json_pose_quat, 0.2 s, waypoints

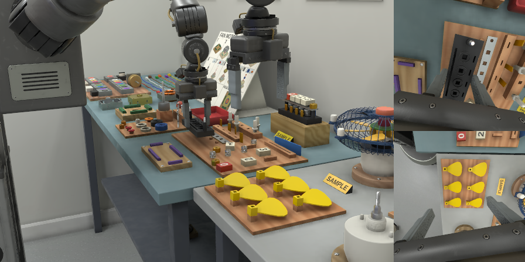R 450 -350 1074, 0 0 -100, 95 31 0, 110. L 455 86 915, 0 1 -100, 100 1 0, 50. Base. Camera 69 -1175 1274, 28 92 -28, 95 -30 -3
{"right": {"position": [0.450, -0.350, 1.074], "rotation": [0.001, -0.588, -0.809, -0.002], "gripper": 0.110}, "left": {"position": [0.455, 0.086, 0.915], "rotation": [0.002, -0.704, -0.710, -0.002], "gripper": 0.050}, "base": [0.000, 0.000, 0.000]}

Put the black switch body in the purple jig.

{"left": {"position": [0.442, 0.074, 0.936], "rotation": [0.004, -0.811, -0.585, 0.001], "gripper": 0.040}}
